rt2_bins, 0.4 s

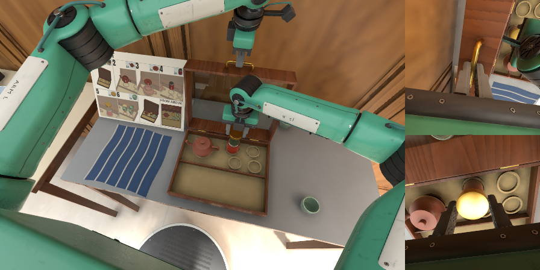R 580 -95 920, -1 0 -100, 11 -99 0, 50. L 686 -52 1143, 15 2 -99, -98 -11 -15, 8. Base. Camera 193 -109 1507, 49 19 -85, 32 -95 -2

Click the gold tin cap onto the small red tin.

0 118 128 112 128 128 128 155 128 128 128 128 128 128 236 128 128 128
